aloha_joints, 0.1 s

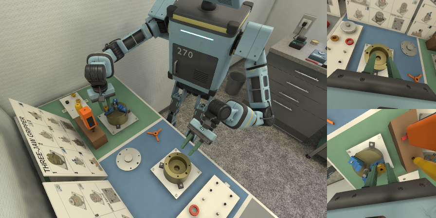R joints 69 32 -50 83 60 -106 153, 530 -250 136, 1 0 -100, 90 -44 1, 24. L joints 34 35 -29 119 -154 73 27, 522 206 151, 74 -21 -64, -27 -96 0, 32. Torso joints 510. Base. Camera 889 282 771, -60 -33 -73, -53 84 5
[0.601, 0.617, -0.504, 2.082, -2.696, 1.272, 0.471, 0.29, 1.203, 0.559, -0.875, 1.444, 1.054, -1.857, 2.672, 0.22, 0.510, 0.000, 0.000, 0.000]

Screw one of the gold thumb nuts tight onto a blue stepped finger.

[0.600, 0.617, -0.504, 2.082, -2.696, 1.272, 0.471, 0.29, 1.213, 0.567, -0.895, 1.443, 1.071, -1.846, 2.577, 0.12, 0.510, 0.000, 0.000, 0.000]
